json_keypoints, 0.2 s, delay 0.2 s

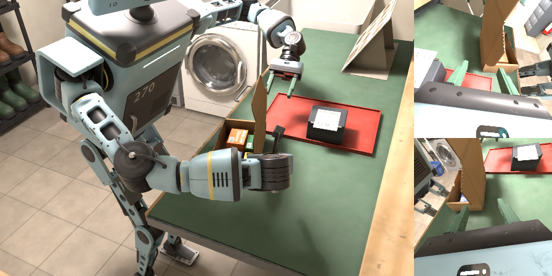R 543 -62 977, -45 74 -50, 85 52 0, 65. L 415 281 974, 13 -86 -49, -99 -16 1, 65. Base. Camera 906 -826 1662, -48 65 -59, 83 56 -5
{"right": {"points": [596.8, -150.3, 1037.6, 506.9, -83.6, 977.0, 579.3, -39.7, 977.2]}, "left": {"points": [399.4, 384.1, 1033.4, 373.1, 274.2, 974.6, 457.5, 287.7, 973.7]}, "base": [0.0, 0.0, 0.000]}

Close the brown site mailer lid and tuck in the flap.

{"right": {"points": [594.9, -139.0, 1037.8, 504.1, -73.7, 977.0, 575.8, -28.7, 977.2]}, "left": {"points": [405.2, 373.4, 1032.3, 377.4, 263.9, 973.6, 462.0, 276.3, 972.6]}, "base": [0.0, -0.1, 0.000]}
